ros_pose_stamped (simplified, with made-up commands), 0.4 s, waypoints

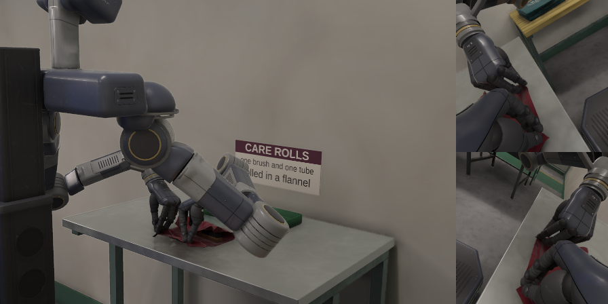R 360 -64 38, -17 0 -99, 5 100 0, 0, tips 15 40 125, 23 46 124, 7 50 126, -10 40 58, -21 40 53. L 363 53 37, -18 0 -98, -2 100 1, 0, tips 14 -39 125, 23 -50 125, 7 -50 126, -10 -40 59, -21 -40 54. Base. Camera -655 -1017 521, 77 62 -17, 63 -78 2
right_pose: {position: {x: 0.3604, y: -0.0641, z: 0.0379}, orientation: {x: -0.026, y: -0.996, z: 0.000, w: 0.087}}
right_gripper: {position: 0.0000}
right_thumb: {thumb_x: 0.0154, thumb_y: 0.0396, thumb_z: 0.1246}
right_index: {index_x: 0.0230, index_y: 0.0459, index_z: 0.1240}
right_middle: {middle_x: 0.0066, middle_y: 0.0502, middle_z: 0.1262}
right_ring: {ring_x: -0.0096, ring_y: 0.0399, ring_z: 0.0582}
right_little: {little_x: -0.0213, little_y: 0.0400, little_z: 0.0527}
left_pose: {position: {x: 0.3629, y: 0.0529, z: 0.0372}, orientation: {x: 0.009, y: -0.996, z: -0.002, w: 0.088}}
left_gripper: {position: 0.0000}
left_thumb: {thumb_x: 0.0142, thumb_y: -0.0388, thumb_z: 0.1255}
left_index: {index_x: 0.0233, index_y: -0.0495, index_z: 0.1250}
left_middle: {middle_x: 0.0070, middle_y: -0.0502, middle_z: 0.1264}
left_ring: {ring_x: -0.0098, ring_y: -0.0397, ring_z: 0.0593}
left_little: {little_x: -0.0213, little_y: -0.0399, little_z: 0.0537}
base: {forward: 0.0000, left: 0.0000, turn_left: 0.000}

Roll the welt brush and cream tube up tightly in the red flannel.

right_pose: {position: {x: 0.3640, y: -0.0644, z: 0.0415}, orientation: {x: -0.026, y: -0.995, z: -0.002, w: 0.096}}
right_thumb: {thumb_x: 0.0166, thumb_y: 0.0553, thumb_z: 0.1181}
right_index: {index_x: 0.0217, index_y: 0.0412, index_z: 0.1222}
right_middle: {middle_x: 0.0053, middle_y: 0.0402, middle_z: 0.1211}
right_ring: {ring_x: -0.0105, ring_y: 0.0414, ring_z: 0.0568}
right_little: {little_x: -0.0213, little_y: 0.0410, little_z: 0.0517}
left_pose: {position: {x: 0.3665, y: 0.0524, z: 0.0408}, orientation: {x: 0.009, y: -0.995, z: 0.000, w: 0.097}}
left_gripper: {position: 0.0005}
left_thumb: {thumb_x: 0.0161, thumb_y: -0.0581, thumb_z: 0.1186}
left_index: {index_x: 0.0215, index_y: -0.0432, index_z: 0.1223}
left_middle: {middle_x: 0.0054, middle_y: -0.0402, middle_z: 0.1209}
left_ring: {ring_x: -0.0098, ring_y: -0.0407, ring_z: 0.0572}
left_little: {little_x: -0.0215, little_y: -0.0416, little_z: 0.0505}
base: {forward: -0.0002, left: 0.0000, turn_left: 0.000}
